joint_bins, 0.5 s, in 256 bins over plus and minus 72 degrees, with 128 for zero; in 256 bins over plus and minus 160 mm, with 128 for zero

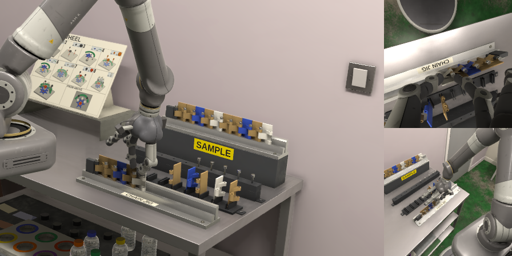R joints 35 31 31 126 -14 31 -94, 487 10 111, 2 22 -98, 10 97 22, 22, tips 0 -22 176, 30 124 157, 0 24 181, -30 124 158. Torso joints 863. Base. Camera -623 -1370 775, 66 69 -29, 74 -67 8

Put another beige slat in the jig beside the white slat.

110 120 111 127 142 122 179 30 128 128 128 128 128 128 128 124 126 128 128 128 128 128 128 128
